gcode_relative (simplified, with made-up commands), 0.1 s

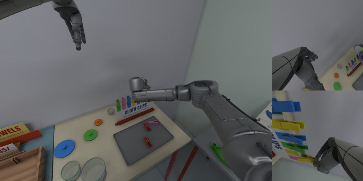R 811 -358 276, 13 -82 -55, 99 14 2, 0, tips 17 41 132, 17 61 134, 7 49 68, -11 46 60. L 677 20 638, 0 0 -100, -100 0 0, 104, tips 9 10 133, 25 -112 135, 7 -113 135, -11 -113 131. Base. Camera 142 -30 737, 79 -27 -56, -32 -95 0

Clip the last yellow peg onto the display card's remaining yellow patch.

T1 G91 G1 X1.0 Y0.0 Z-0.7 A0.0 B0.2 C0.6 S0.0
